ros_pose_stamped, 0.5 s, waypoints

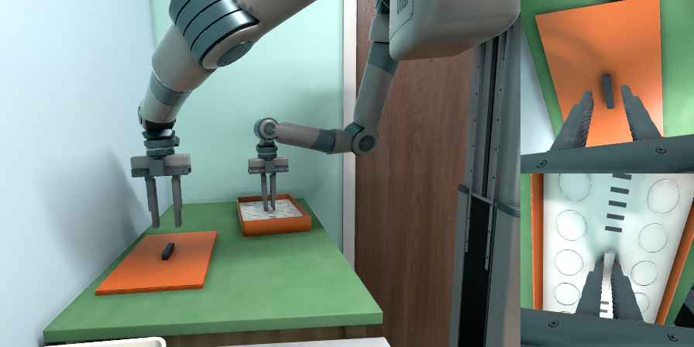R 468 -208 42, 0 0 -100, -95 -31 0, 13. L 673 98 89, 0 0 -100, -97 -23 0, 42. Base. Camera 310 741 313, 19 -97 -16, -98 -18 -4
right_pose: {position: {x: 0.4685, y: -0.2076, z: 0.0420}, orientation: {x: -0.810, y: 0.587, z: 0.001, w: 0.002}}
right_gripper: {position: 0.0129}
left_pose: {position: {x: 0.6731, y: 0.0982, z: 0.0886}, orientation: {x: -0.784, y: 0.621, z: -0.001, w: 0.001}}
left_gripper: {position: 0.0422}
base: {forward: 0.0000, left: 0.0000, turn_left: 0.000}

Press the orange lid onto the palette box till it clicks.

right_pose: {position: {x: 0.4718, y: -0.2090, z: 0.0609}, orientation: {x: -0.810, y: 0.587, z: 0.002, w: 0.001}}
right_gripper: {position: 0.0469}
left_pose: {position: {x: 0.6733, y: 0.0980, z: 0.0884}, orientation: {x: -0.784, y: 0.621, z: -0.001, w: 0.001}}
base: {forward: 0.0001, left: -0.0001, turn_left: 0.000}
